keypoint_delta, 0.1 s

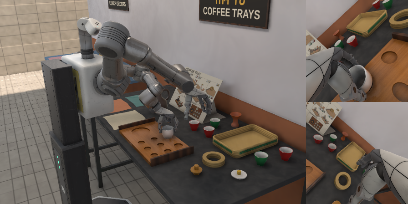R 172 548 1266, 0 100 0, 84 0 55, 104, tips 9 -10 133, 25 112 135, 7 113 135, -11 113 131. L 56 764 1541, 1 100 0, -97 0 -23, 61, tips 12 -8 134, 26 -84 135, 7 -85 135, -11 -46 60. Base. Camera 828, -1 36 93, 100 4 0

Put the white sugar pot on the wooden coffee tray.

R500500500 L500505500515500504487500497t500487499i499507499m500506499r500501501 B500500500
